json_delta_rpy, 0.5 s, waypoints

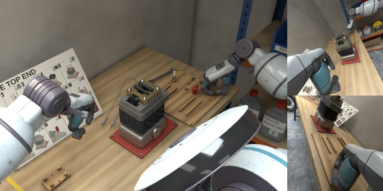R 565 -687 836, 0 -1 -100, 71 70 0, 1, tips 24 41 133, 27 71 136, 9 54 83. L 617 -43 1047, 1 0 -100, -49 87 0, 12, tips 24 -35 134, 26 -81 136, 9 -54 93. Base. Camera -30 322 1786, 55 -53 -65, -70 -71 -1

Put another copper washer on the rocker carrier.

{"right": {"position": {"x": 2.0, "y": 25.9, "z": 57.5}, "grip": 0.00, "thumb": {"thumb_x": 0.6, "thumb_y": 3.1, "thumb_z": -1.4}, "index": {"index_x": 0.6, "index_y": -3.5, "index_z": -1.6}, "middle": {"middle_x": 0.0, "middle_y": 1.2, "middle_z": -2.3}}, "left": {"position": {"x": -0.2, "y": -0.6, "z": -0.4}, "thumb": {"thumb_x": 0.1, "thumb_y": 0.7, "thumb_z": 0.1}, "middle": {"middle_x": 0.0, "middle_y": 0.0, "middle_z": 0.1}}, "base": {"forward": 0.3, "left": 0.3, "turn_left": 0.1}}
